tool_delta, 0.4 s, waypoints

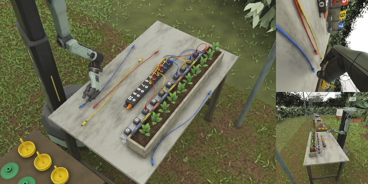R -320 1420 1112, -64 60 -48, 60 0 -80, 7, tips 19 38 149, 21 75 151, 8 52 90, -14 48 79. Base. Camera 2270, 0 77 63, 100 0 0

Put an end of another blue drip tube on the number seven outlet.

R530467437459496470503t500498500i500502500m500500500r500500500 B500500500
